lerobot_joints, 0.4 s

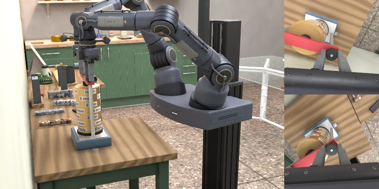R joints -24 28 -18 83 -12 73 51, 504 -185 306, 0 0 -100, -64 -77 0, 29. L joints -15 54 37 59 -45 90 -130, 536 -32 305, 1 0 -100, -2 100 0, 28. Torso joints 528. Base. Camera 1042 1255 589, -49 -84 -25, -86 51 -2
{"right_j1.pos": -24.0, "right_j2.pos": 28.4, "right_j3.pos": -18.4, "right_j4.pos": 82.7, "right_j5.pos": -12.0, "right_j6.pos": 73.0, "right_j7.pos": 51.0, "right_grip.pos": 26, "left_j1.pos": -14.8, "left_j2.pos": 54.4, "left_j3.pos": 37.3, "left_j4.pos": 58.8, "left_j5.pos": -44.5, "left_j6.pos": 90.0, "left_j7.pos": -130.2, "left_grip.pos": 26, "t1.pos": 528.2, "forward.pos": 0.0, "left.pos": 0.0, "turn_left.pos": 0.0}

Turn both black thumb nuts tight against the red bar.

{"right_j1.pos": -25.3, "right_j2.pos": 28.7, "right_j3.pos": -20.4, "right_j4.pos": 82.5, "right_j5.pos": -10.9, "right_j6.pos": 73.0, "right_j7.pos": 60.6, "right_grip.pos": 40, "left_j1.pos": -14.0, "left_j2.pos": 54.8, "left_j3.pos": 38.9, "left_j4.pos": 58.8, "left_j5.pos": -45.2, "left_j6.pos": 90.8, "left_j7.pos": -140.4, "left_grip.pos": 39, "t1.pos": 528.2, "forward.pos": -0.1, "left.pos": 0.0, "turn_left.pos": 0.0}
